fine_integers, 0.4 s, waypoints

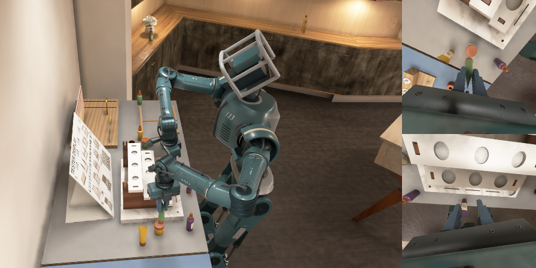R 343 49 146, -12 -4 -99, 31 -95 0, 36. L 404 302 145, 2 1 -100, -97 -25 -2, 15. Base. Camera 526 1268 1188, -19 -79 -58, -98 17 10
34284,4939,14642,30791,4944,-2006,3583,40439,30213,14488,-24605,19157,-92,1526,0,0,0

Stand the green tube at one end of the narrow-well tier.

30664,5262,13197,28942,11548,-1142,3583,45777,19094,22784,-22908,20714,-548,0,-14,23,-2
